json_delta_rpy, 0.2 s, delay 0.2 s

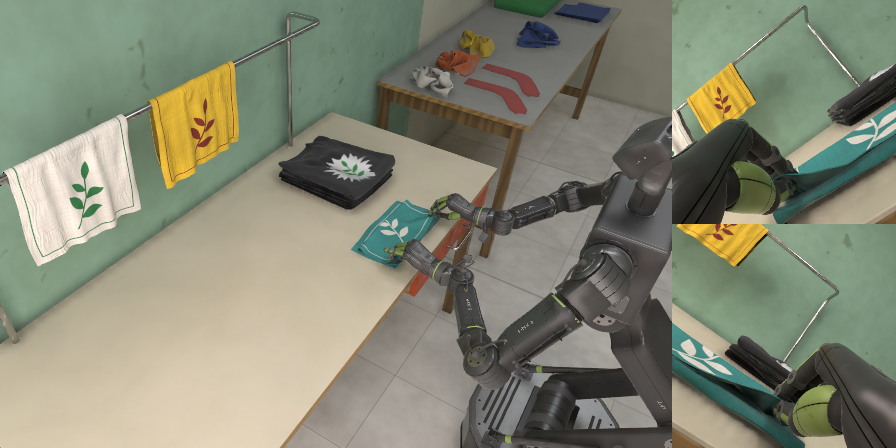R 568 -117 831, 78 9 -62, 61 7 79, 0, tips 14 46 123, 22 51 126, 5 50 127, -13 47 122, -28 49 109. L 571 131 832, 78 -7 -62, -61 6 -79, 0, tips 15 -44 124, 22 -52 126, 5 -48 126, -12 -47 121, -28 -88 110. Base. Camera 75 1299 1968, 41 -66 -63, -84 -55 3

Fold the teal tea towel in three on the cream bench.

{"right": {"position": {"x": -0.5, "y": -0.4, "z": 2.8}, "rotation": {"roll": 0.0, "pitch": -0.2, "yaw": 0.0}, "thumb": {"thumb_x": -4.0, "thumb_y": -36.5, "thumb_z": 15.2}, "index": {"index_x": 1.8, "index_y": 26.6, "index_z": 8.0}, "middle": {"middle_x": -0.8, "middle_y": 22.0, "middle_z": 4.4}, "ring": {"ring_x": -0.5, "ring_y": 14.3, "ring_z": 1.0}, "little": {"little_x": -0.6, "little_y": 12.8, "little_z": 1.0}}, "left": {"position": {"x": -0.9, "y": 0.1, "z": 2.3}, "rotation": {"roll": -0.1, "pitch": -0.4, "yaw": 0.0}, "thumb": {"thumb_x": -4.1, "thumb_y": 35.4, "thumb_z": 14.8}, "index": {"index_x": 1.7, "index_y": -26.8, "index_z": 8.2}, "middle": {"middle_x": -1.0, "middle_y": -20.9, "middle_z": 5.3}, "ring": {"ring_x": -0.5, "ring_y": -14.2, "ring_z": 1.0}, "little": {"little_x": 0.6, "little_y": 13.7, "little_z": 0.5}}}
